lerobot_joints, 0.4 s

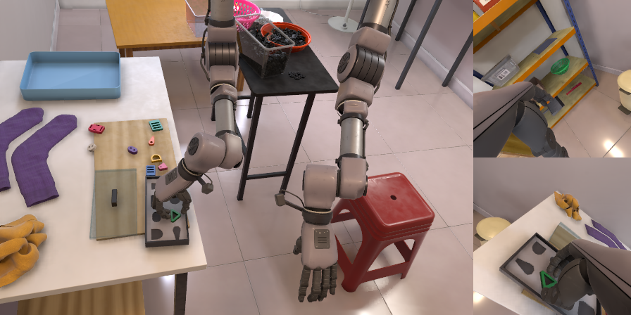R joints 1 -4 74 -32 -74 92, 400 -312 40, -2 17 -98, 11 -98 -17, 28, tips 15 26 124, 22 69 125, 5 69 125, -11 40 63, -27 38 57. L joints 35 -17 39 153 40 -160, 622 -23 104, 0 0 -100, -100 0 0, 96, tips 15 12 123, 26 -105 124, 5 -106 125, -16 -106 122, -40 -102 103. Torso joints 650. Base. Camera 1082 -308 916, -71 14 -69, 8 99 12
{"right_j1.pos": 1.3, "right_j2.pos": -4.1, "right_j3.pos": 73.7, "right_j4.pos": -32.3, "right_j5.pos": -74.4, "right_j6.pos": 92.4, "right_grip.pos": 29, "right_thumb_x.pos": 15.3, "right_thumb_y.pos": 25.9, "right_thumb_z.pos": 124.2, "right_index_x.pos": 22.4, "right_index_y.pos": 68.8, "right_index_z.pos": 125.1, "right_middle_x.pos": 5.0, "right_middle_y.pos": 69.0, "right_middle_z.pos": 125.3, "right_ring_x.pos": -11.4, "right_ring_y.pos": 40.3, "right_ring_z.pos": 63.3, "right_little_x.pos": -27.2, "right_little_y.pos": 38.2, "right_little_z.pos": 57.0, "left_j1.pos": 34.8, "left_j2.pos": -16.6, "left_j3.pos": 38.9, "left_j4.pos": 153.5, "left_j5.pos": 39.7, "left_j6.pos": -159.6, "left_grip.pos": 100, "left_thumb_x.pos": 15.0, "left_thumb_y.pos": 12.0, "left_thumb_z.pos": 123.1, "left_index_x.pos": 25.9, "left_index_y.pos": -105.4, "left_index_z.pos": 124.4, "left_middle_x.pos": 5.0, "left_middle_y.pos": -106.2, "left_middle_z.pos": 125.3, "left_ring_x.pos": -16.1, "left_ring_y.pos": -106.3, "left_ring_z.pos": 121.7, "left_little_x.pos": -39.7, "left_little_y.pos": -102.0, "left_little_z.pos": 103.2, "t1.pos": 650.3, "forward.pos": 0.0, "left.pos": 0.0, "turn_left.pos": 0.0}

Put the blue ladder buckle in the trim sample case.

{"right_j1.pos": 1.1, "right_j2.pos": -4.2, "right_j3.pos": 75.1, "right_j4.pos": -32.2, "right_j5.pos": -75.4, "right_j6.pos": 91.7, "right_grip.pos": 37, "right_thumb_x.pos": 15.2, "right_thumb_y.pos": 20.6, "right_thumb_z.pos": 124.2, "right_index_x.pos": 22.4, "right_index_y.pos": 72.8, "right_index_z.pos": 125.1, "right_middle_x.pos": 5.0, "right_middle_y.pos": 73.1, "right_middle_z.pos": 125.3, "right_ring_x.pos": -11.5, "right_ring_y.pos": 39.9, "right_ring_z.pos": 64.7, "right_little_x.pos": -27.4, "right_little_y.pos": 37.8, "right_little_z.pos": 58.2, "left_j1.pos": 34.8, "left_j2.pos": -16.6, "left_j3.pos": 38.9, "left_j4.pos": 153.5, "left_j5.pos": 39.7, "left_j6.pos": -159.6, "left_grip.pos": 100, "left_thumb_x.pos": 15.0, "left_thumb_y.pos": 11.9, "left_thumb_z.pos": 123.1, "left_index_x.pos": 25.9, "left_index_y.pos": -105.4, "left_index_z.pos": 124.4, "left_middle_x.pos": 5.0, "left_middle_y.pos": -106.2, "left_middle_z.pos": 125.3, "left_ring_x.pos": -16.1, "left_ring_y.pos": -106.3, "left_ring_z.pos": 121.7, "left_little_x.pos": -39.7, "left_little_y.pos": -102.0, "left_little_z.pos": 103.2, "t1.pos": 650.3, "forward.pos": 0.2, "left.pos": 0.0, "turn_left.pos": 0.0}
